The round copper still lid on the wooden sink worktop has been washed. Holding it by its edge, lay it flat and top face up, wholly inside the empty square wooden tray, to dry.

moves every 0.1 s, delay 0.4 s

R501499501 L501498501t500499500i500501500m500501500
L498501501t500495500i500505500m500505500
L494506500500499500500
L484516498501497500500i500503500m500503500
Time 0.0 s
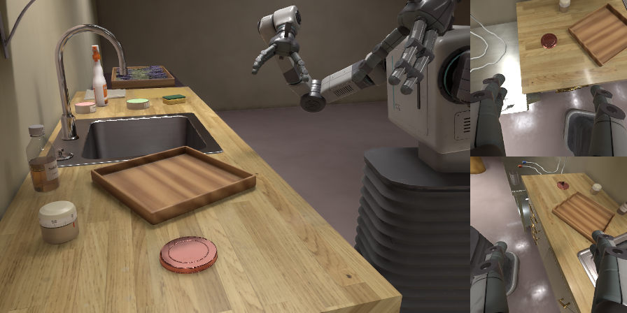C520 R531538530483561423402482507126t500425646i512574647m488574647e576572625 L555522397444582488490508599126t500575645i512426647m488426647e655527365

L473525496502495501500t500491503i500507502m500507502
L465531495502494501500t500499500i500501500m500501500
L461533494502494501500t500493502i500506502m500506502
L460531494502494501500t500486502i500511502m500511502
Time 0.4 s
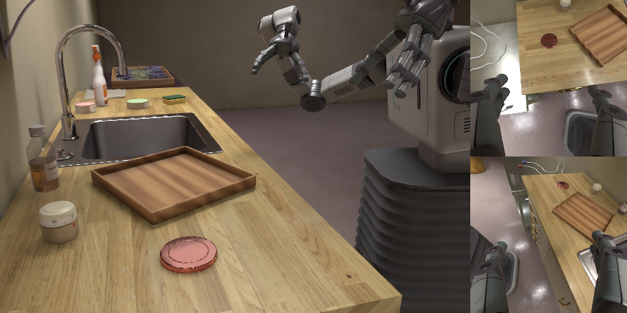C520 R531538530483561423402482507126t500425646i512574647m488574647e576572625 L551526397444582488488507599122t500570646i512431647m488431647e654526365

L459529494502494501500t500499500i500501500m500501500
L458528494502494501500t500506498i500495498m500495498
L456528494502494501500t500511497
L455527493502496497500
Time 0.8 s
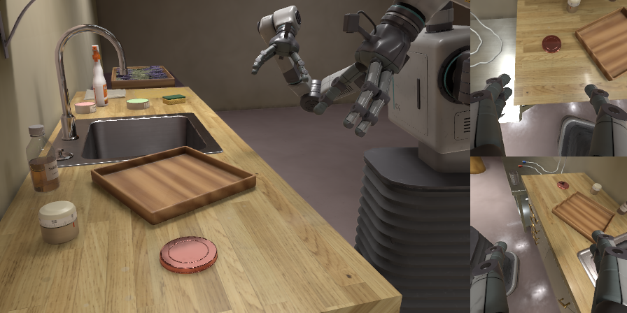C520 R531538530483561423402482507126t500425646i512574647m488574647e576572625 L537538394445582486481504598114t500565647i512435648m488435648e649525364

L456525493503500490500
L455525493504502485500
L456525493504503483500e436514512
L457526494503503483500e436510518
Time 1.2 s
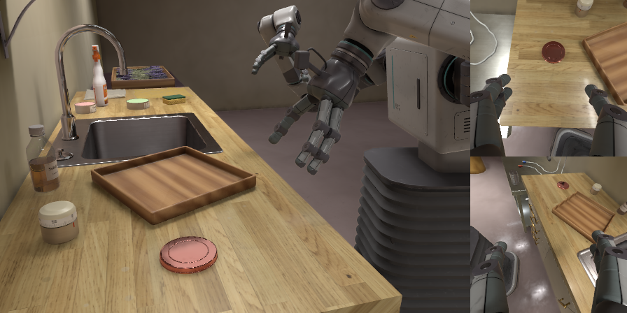C520 R531538530483561423402482507126t500425646i512574647m488574647e576572625 L516552390447583484472501596119t500568646i512433647m488433647e630527362

L458526494503503483500
L460530494503503483500
L462534494504503483500
L469534495503502485500
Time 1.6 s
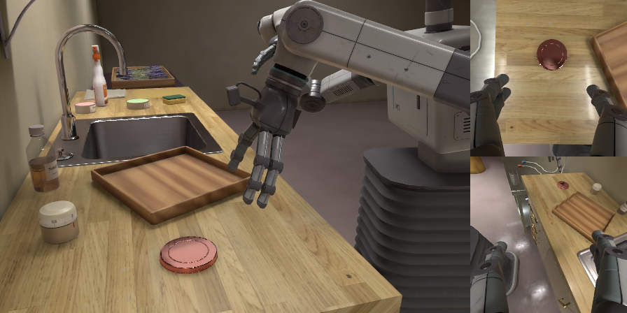C520 R531538530483561423402482507126t500425646i512574647m488574647e576572625 L500562387465593491476500597120t500569645i512432647m488432647e610531364

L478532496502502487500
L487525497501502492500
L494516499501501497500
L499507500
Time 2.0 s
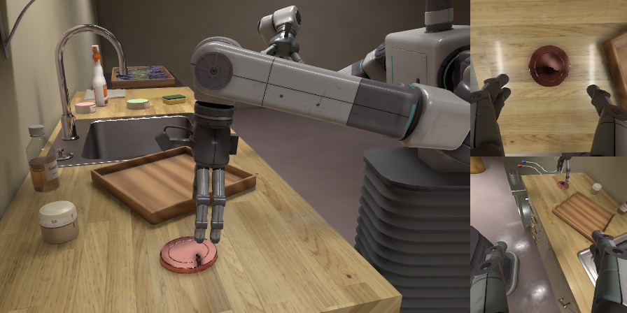C520 R531538530483561423402482507126t500425646i512574647m488574647e577572625 L482578385492600498480500598120t500569645i512432647m488432647e580535379

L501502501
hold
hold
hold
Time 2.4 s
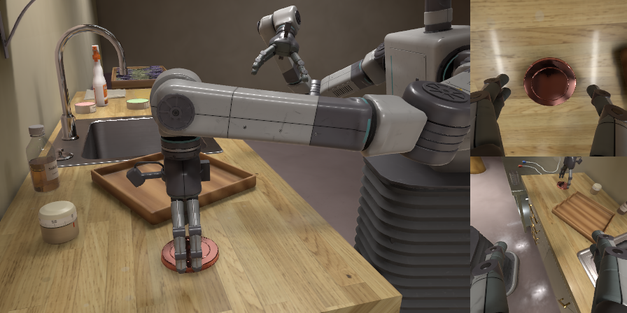C520 R531538530483561423402482507126t500425646i512574647m488574647e577572625 L478587384500600500482500598120t500569645i512432647m488432647e573537385

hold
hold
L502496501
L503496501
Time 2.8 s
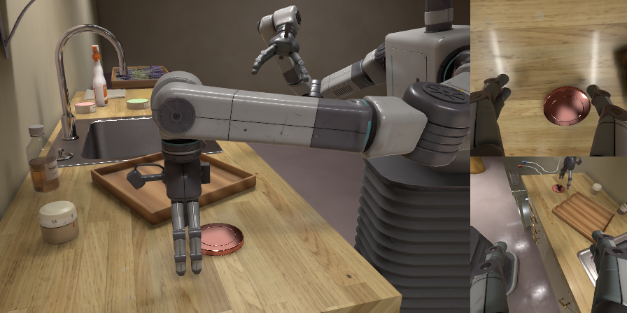C520 R531538530483561423402482507126t500425646i512574647m488574647e577572625 L478587384500600500482500598120t500569645i512432647m488432647e573537385

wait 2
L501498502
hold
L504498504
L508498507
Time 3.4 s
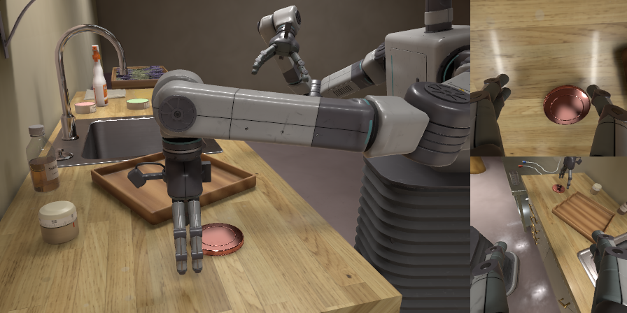C520 R531538530483561423402482507126t500425646i512574647m488574647e577572625 L479587384500600500482500598120t500569645i512432647m488432647e573537385

L515498513
L522498521
L526499524
L525501523
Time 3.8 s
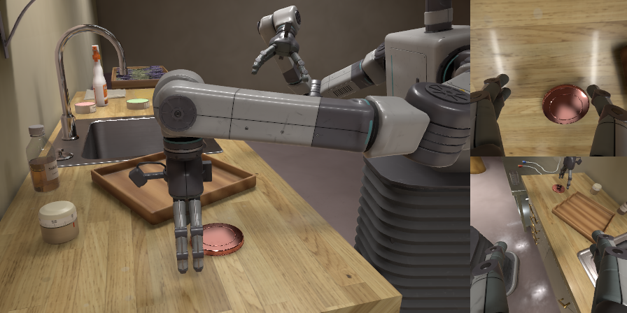C520 R531538530483561423402482507126t500425646i512574647m488574647e577572625 L480587385500600500482500598120t500569645i512432647m488432647e574537384

L518501517500499500500
L511502511
L506501506500500499500
hold
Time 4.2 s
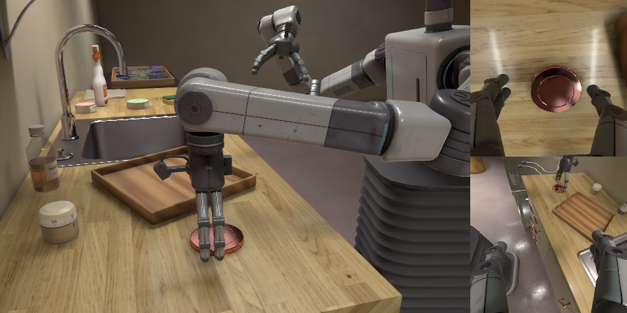C520 R531538530483561423402482507126t500425646i512574647m488574647e577572625 L488587393500600500482500598120t500569645i512432647m488432647e580538379

hold
hold
L501499500
L500501499
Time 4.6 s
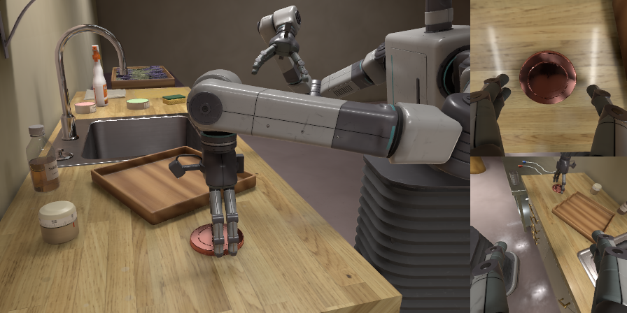C520 R531538530483561423402482507126t500425646i512574647m488574647e577572625 L492588397500600500482500598120t500569645i512432647m488432647e584539377

L500502499
L501503500
L501504501
L501504501
L501504501
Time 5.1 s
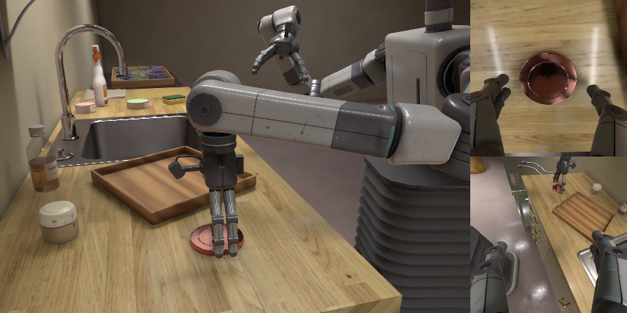C520 R531538530483561423402482507126t500425646i512574647m488574647e577572625 L491589396500600500482500598120t500569645i512432647m488432647e583540377

L501503501500500501500
L501503501
L501498501500500500500
L501498500i500501500m500501500
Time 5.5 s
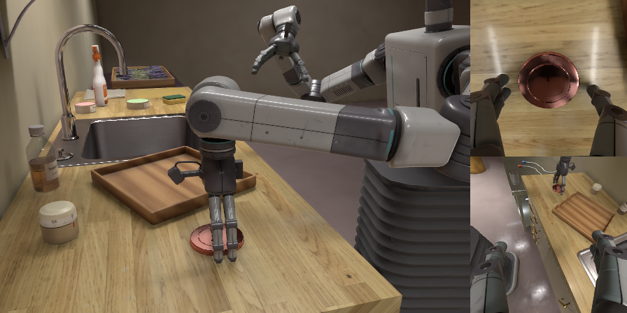C520 R531538530483561423402482507126t500425646i512574647m488574647e577572625 L491591396501600500482500598120t500569645i512432647m488432647e583540377

hold
hold
hold
hold
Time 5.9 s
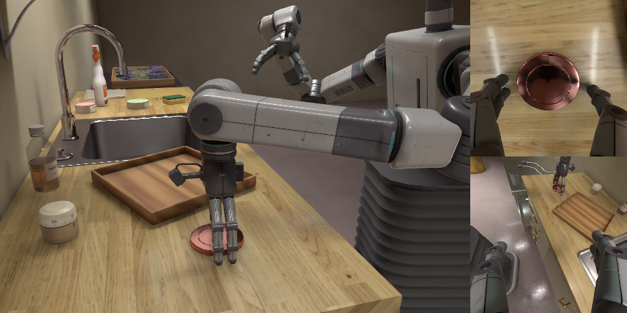C520 R531538530483561423402482507126t500425646i512574647m488574647e577572625 L491592396500600500482500598121t500569645i512431646m488431646e584540377

Lt500495500i500505500m500505500
Lt500490500i500510500m500510500
L501499501t500488500i500513500m500513500
Lt500490500i500513500m500513500
Lt500492500i500513500m500513500
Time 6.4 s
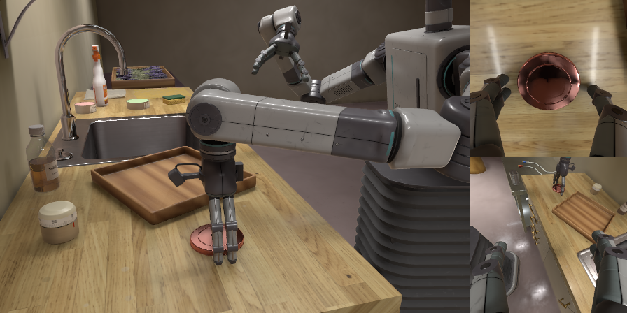C520 R531538530483561423402482507126t500425646i512574647m488574647e577572625 L491592396500600500482500598119t500569645i512433646m488433646e584540377

Lt500494500i500513500m500513500
Lt500499501i500502501m500502501
Lt500500502i500504501m500503501
Lt500494502i500506501m500505501
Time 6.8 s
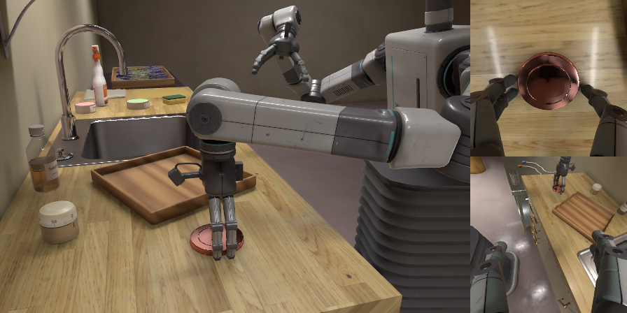C520 R531538530483561423402482507126t500425646i512574647m488574647e577572625 L491591396500600500482500598095t500558645i512445646m488446646e584540377

Lt500490502i500509501m500508501
hold
Lt500487500i500513500m500512500
hold
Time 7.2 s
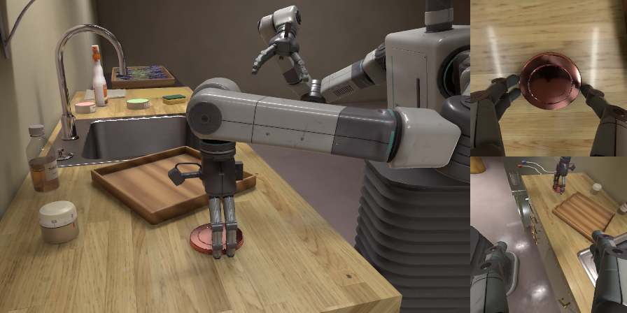C520 R531538530483561423402482507126t500425646i512574647m488574647e577572625 L491591396500600500482500598093t500559646i512447646m488448646e583540377

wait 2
L501497501m500510500
L501492502
L500483504
L499475507
L495472516
L489471526500501500500
L484476536500503500500
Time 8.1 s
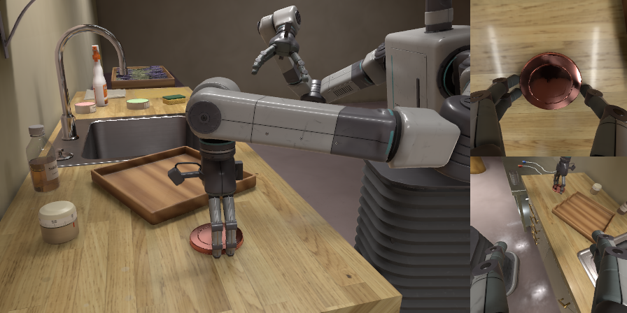C520 R531538530483561423402482507126t500425646i512574647m488574647e577572625 L491591396500600500482500598092t500558646i512448646m488450646e583540377

L481481542500505500500
L480487547500506501500
L480492547500506501500
L480494547500506500500
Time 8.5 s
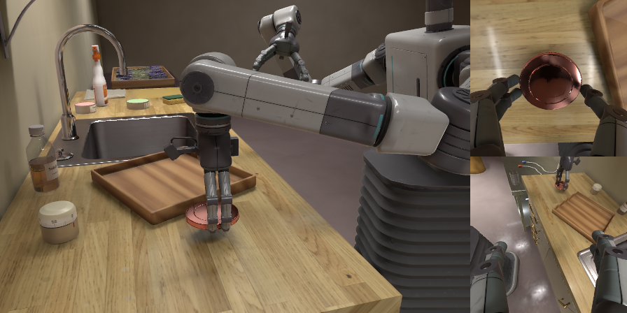C520 R531538530483561423402482507126t500425646i512574647m488574647e577572625 L488579404500600500483500598092t500558646i512449646m488450646e576537382

L480497547500507500500
L480500548500507501500
L480502547500506501500
L480504547500506500500
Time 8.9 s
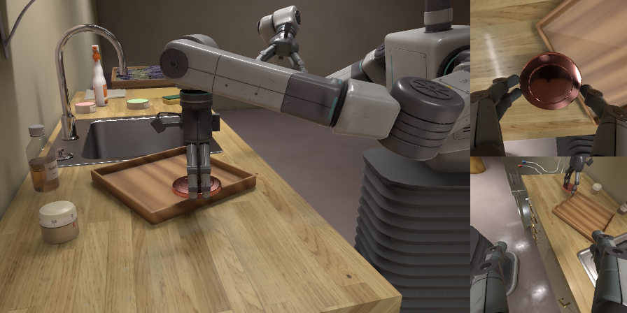C520 R531538530483561423402482507126t500425646i512574647m488574647e576572625 L478575423500600500491500600092t500558646i512449646m488450646e564535394

L480507545500506500500
L484509538500505501500
L488509528500503501500
L493508517
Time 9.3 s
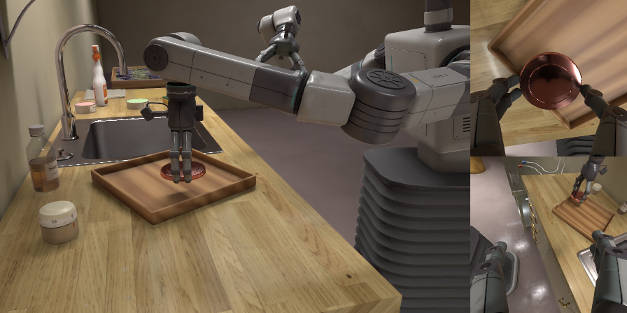C520 R531538530483561423402482507126t500425646i512574647m488574647e577572625 L470575440500600500499500600092t500558646i512449646m488450646e557534405

L497506510
L500503503
hold
hold
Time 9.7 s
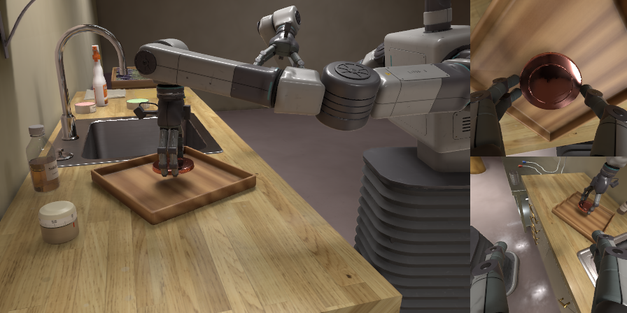C520 R531538530483561423402482507126t500425646i512574647m488574647e577572625 L462580457500600500507500600092t500558646i512449646m488450646e549533423

hold
hold
hold
L502499499
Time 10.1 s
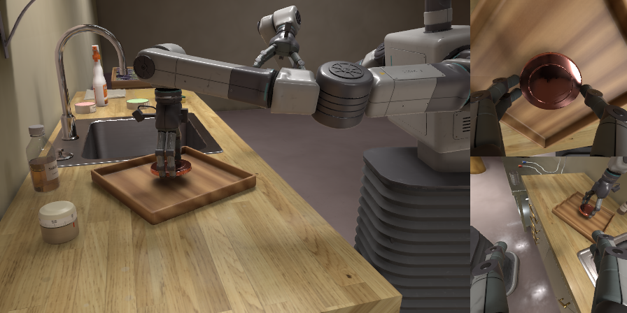C520 R531538530483561423402482507126t500425646i512574647m488574647e577572625 L461582459500600500506500600092t500558646i512449646m488450646e549533424

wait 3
L502499500
L502502500
L502504500
L502504499
L502503499
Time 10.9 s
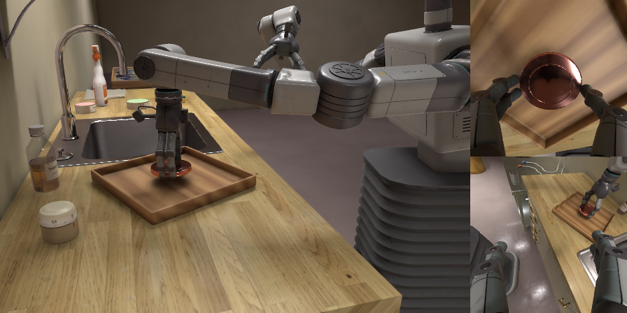C520 R531538530483561423402482507126t500425646i512574647m488574647e577572625 L461582458500600500506500600092t500558646i512449646m488450646e549534424

L502504500
L502504500
L502504500
L501504500
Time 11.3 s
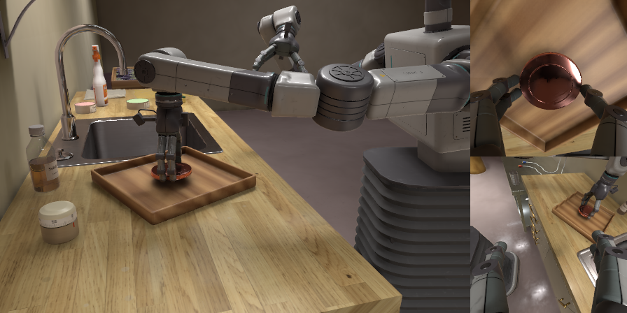C520 R531538530483561423402482507126t500425646i512574647m488574647e577572625 L461584458500600500506500600092t500558646i512449646m488450646e549535424

L501504500
L502504500
L502504499
L502504499
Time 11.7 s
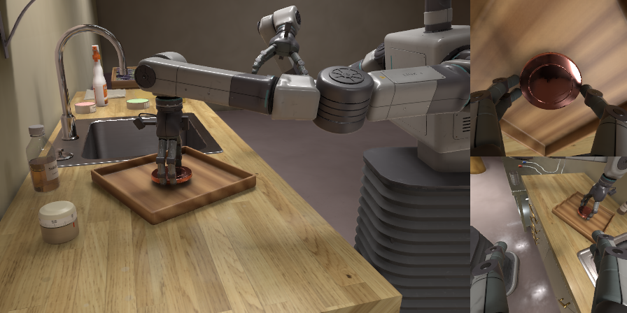C520 R531538530483561423402482507126t500425646i512574647m488574647e577572625 L461587458500600500506500600092t500558646i512449646m488450646e549536424

L502504500
L502504500
L502498500
hold
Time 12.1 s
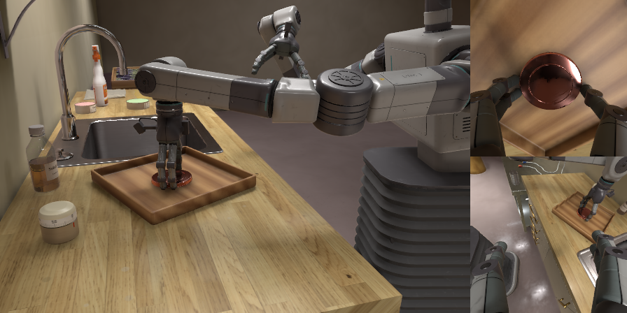C520 R531538530483561423402482507126t500425646i512574647m488574647e577572625 L461589458500600500506500600092t500558646i512449646m488450646e549537423

hold
hold
hold
hold
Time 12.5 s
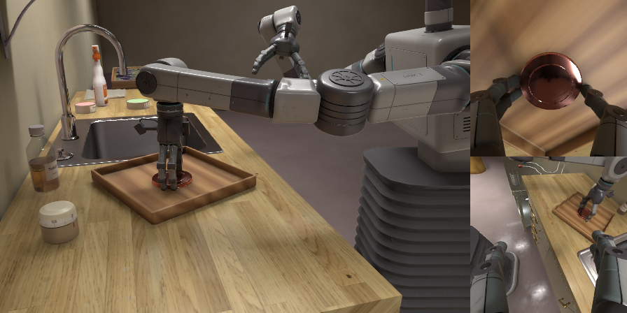C520 R531538530483561423402482507126t500425646i512574647m488574647e577572625 L462589458500600500506500600092t500558645i512449646m488450646e549537424

L501499500t500494501i500506500m500505500
L501500500t500501500i500500501m500500501
Li500499500m500499500
L502499499t500501500i500498500m500498500
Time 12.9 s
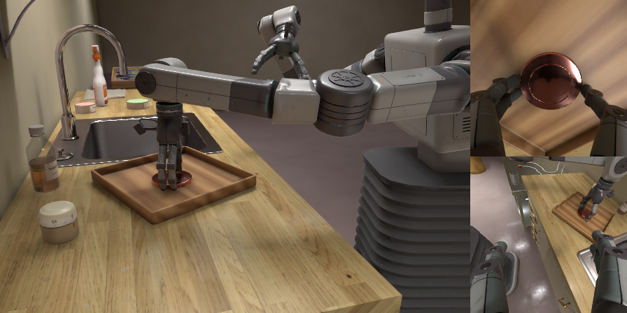C520 R531538530483561423402482507126t500425646i512574647m488574647e577572625 L461589458500600500506500600092t500558645i512449646m488450646e549537423

Lt500502500i500498500m500498500
L502498499t500502500i500497500m500497500
L502497499t500507500i500490500m500488500
L501496500t500510500i500485500m500483500
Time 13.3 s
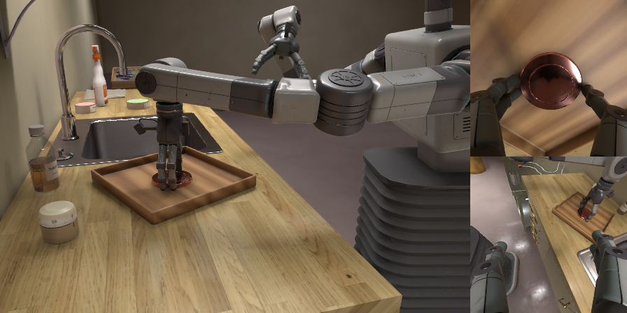C520 R531538530483561423402482507126t500425646i512574647m488574647e577572625 L461589458500600500506500600096t500561645i512447646m488449646e549537424

L501491500t500512500i500485500m500482500
L502486500501501501500i500487500m500487500
L504478499501500505500
L506473499501500509500
L509467499501500513500
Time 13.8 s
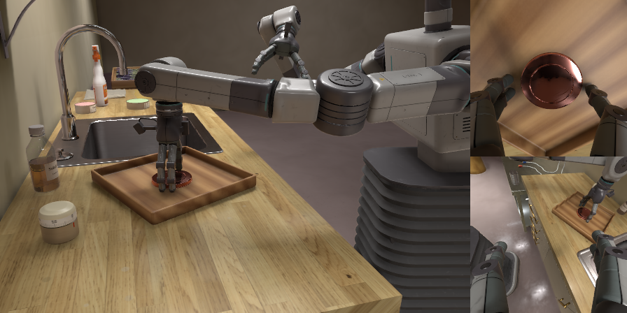C520 R531538530483561423402482507126t500425646i512574647m488574647e577572625 L461589458500600500506500600116t500569645i512436647m488436647e549537424

L512466499501500517500
L516466498502500518500
L519468498502500518500
L522471498502500518500
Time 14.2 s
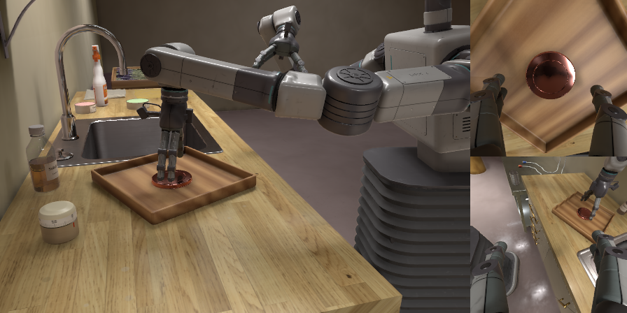C520 R531538530483561423402482507126t500425646i512574647m488574647e577572625 L463578458488599501507500600126t500575645i512426647m488426647e553535414

L522475499502500517500
L519482499501500512500
L513489499501500507500
L506495500501500503500
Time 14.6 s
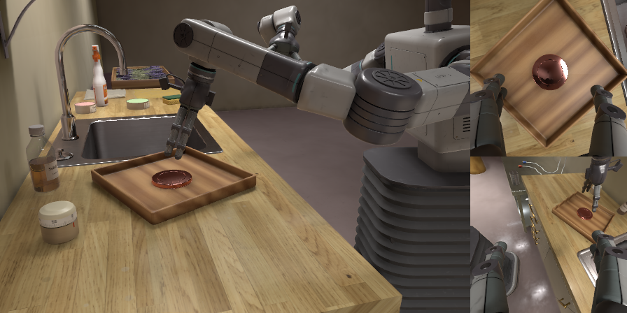C520 R531538530483561423402482507126t500425646i512574647m488574647e577572625 L469564458462592503507500600126t500575645i512426647m488426647e562534397

L502498500500500501500
hold
hold
hold
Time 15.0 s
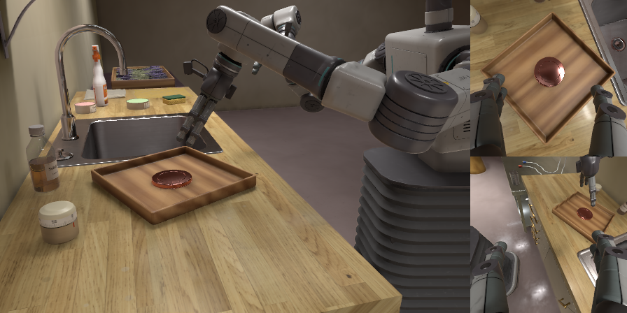C520 R531538530483561423402482507126t500425646i512574647m488574647e577572625 L474559457450586504507499600126t500575645i512426647m488426647e568534390

hold
L501498500
L500498500
hold
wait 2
